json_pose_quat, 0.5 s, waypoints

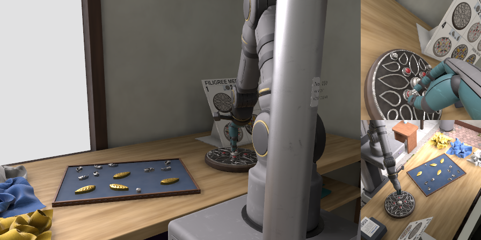R 436 -238 71, 2 -1 -100, 78 -62 2, 4, tips 13 26 104, 14 48 105, 5 37 60. Base. Camera -282 471 373, 80 -56 -21, -57 -82 0
{"arm": {"position": [0.436, -0.238, 0.071], "rotation": [0.007, 0.900, 0.435, 0.008], "gripper": 0.004, "thumb": [0.013, 0.026, 0.104], "index": [0.014, 0.048, 0.105], "middle": [0.005, 0.037, 0.060]}, "base": [0.000, 0.000, 0.000]}

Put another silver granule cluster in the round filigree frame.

{"arm": {"position": [0.408, -0.337, 0.054], "rotation": [0.010, 0.940, 0.342, 0.005], "gripper": 0.000, "thumb": [0.014, 0.029, 0.104], "index": [0.013, 0.046, 0.104]}}
